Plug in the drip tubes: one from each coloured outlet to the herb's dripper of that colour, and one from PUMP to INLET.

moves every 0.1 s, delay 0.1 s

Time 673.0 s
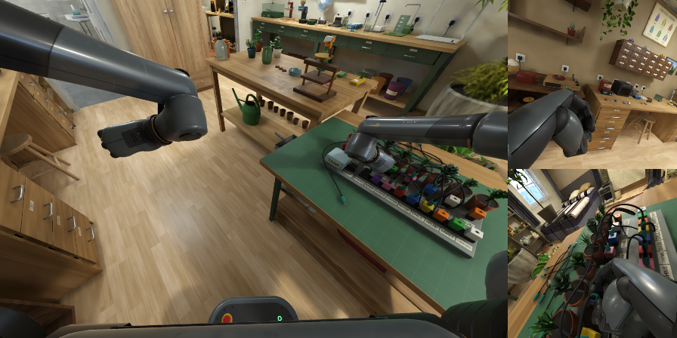C548 R626619373542549576572533439000t507538605i524550607m506545564r486542557e609538288 L417571336438555555572514568000t513449600i524458601m506456566r486457558e416499280 E499547

R504505499 L501499500t500513507m500501505r500502505
Lt501503501i500498500m500500504r500501503
Lt502499499i500502498m500499498r500499498
Rt515527484i499480483 L502500501t504486492i499513491m500499498r500499498
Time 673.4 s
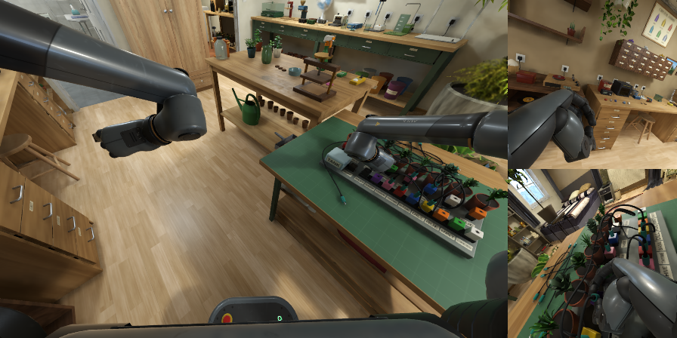C548 R625619374542549576572533439000t507538605i524550607m506545564r486542557e609538288 L417570336438555555572514568000t513458605i524449606m506456568r487459561e416499280 E499547

R504505498t512518491i499489491m500499503r500499502 Lt506480486i499517486m500500498r500499498
Rt511502499i500503499m500498507r500499505 Lt504486491i499513491m500500497r500499497
R504504498t510494502i501512502m500500508r500499505 Lt503494497i499505497
Rt509493502i501512502m500500507r500499506 Lt500513508i501488509
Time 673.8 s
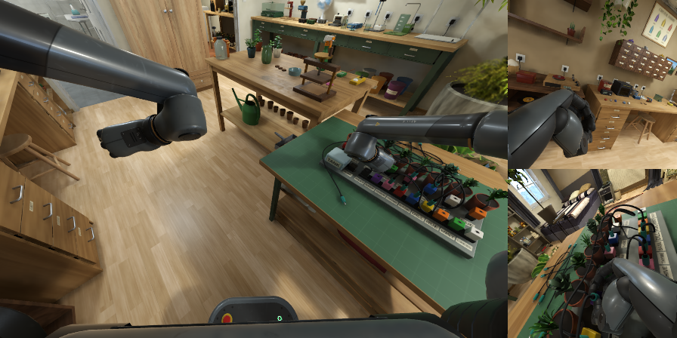C548 R626619373542549576572532439000t512534606i525556608m506544570r487541561e609538288 L417571336438555555572514568000t513449600i524457601m506455565r486457557e416499280 E499547

R502502500t507494501i501509501m500500506r500499505 Li501488508m500501503r500501503
R501499500t505496501i500503501m500500505r500499504 Lm500501506r500502506
R500498500m500500504 Lt501504501i500496501
R499498500t501501500i500498500m500500501 Lt502492495i499508495
